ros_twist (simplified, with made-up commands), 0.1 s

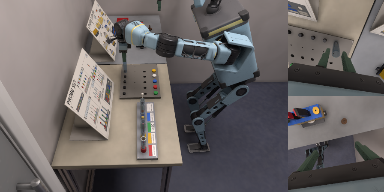R 380 -441 218, 0 0 -100, 0 -100 0, 110. L 619 72 110, 0 0 -100, 1 -100 0, 35. Base. Camera 516 1237 935, -1 -71 -70, -100 2 0

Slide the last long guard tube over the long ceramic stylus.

right_twist: {linear: {x: 0.000, y: 0.000, z: 0.000}, angular: {x: 0.00, y: 0.00, z: 0.00}}
right_gripper: {position: 0.110}
left_twist: {linear: {x: -0.001, y: 0.000, z: -0.157}, angular: {x: 0.00, y: 0.00, z: 0.00}}
left_gripper: {position: 0.035}
cmd_vel: {linear: {x: 0.000, y: 0.000}, angular: {z: 0.00}}
